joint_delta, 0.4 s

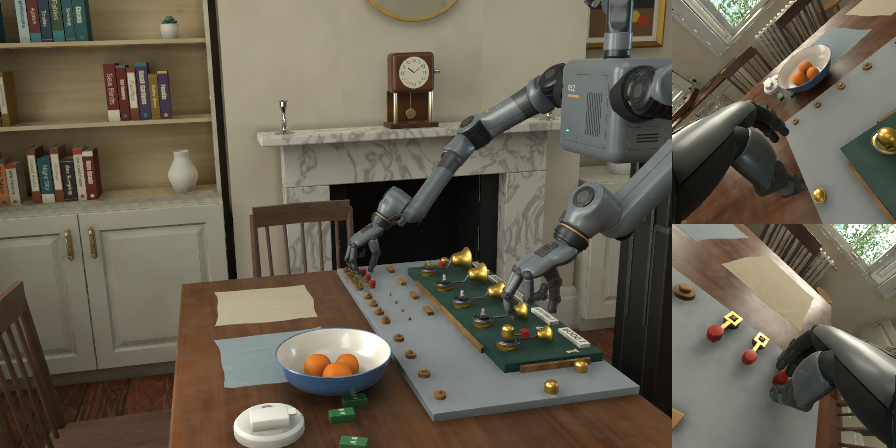R joints 43 49 -79 70 29 -28 66, 654 -272 42, -1 0 -100, 100 4 -1, 23, tips 17 27 124, 25 67 124, 6 66 124, -13 40 67. L joints 13 104 -60 110 23 -12 79, 474 476 182, 0 0 -100, -100 -3 0, 63, tips 17 -7 124, 27 -86 125, 6 -87 125, -13 -40 67. Torso joints 763. Base. Camera 1011 1602 654, -14 -96 -24, -99 15 -3

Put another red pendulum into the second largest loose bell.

R500500500500500500500489t500507500i500495500m500494500r500500500 L500500500500500500500501t500500500i500500500m500499500r500500499 B500500500
